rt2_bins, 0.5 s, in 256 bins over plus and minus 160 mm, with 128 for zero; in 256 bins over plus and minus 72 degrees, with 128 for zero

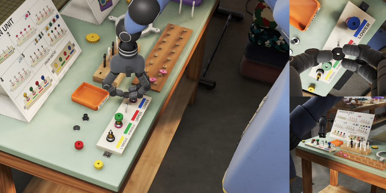R 569 110 961, 0 0 -100, -76 -64 0, 16, tips 0 -21 159, 15 18 160, -15 18 160. Base. Camera -86 1071 2071, 37 -62 -69, -82 -56 6

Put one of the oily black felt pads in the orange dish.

0 151 129 153 128 128 162 253 128 128 128 128 128 128 128 128 128 128 128 128
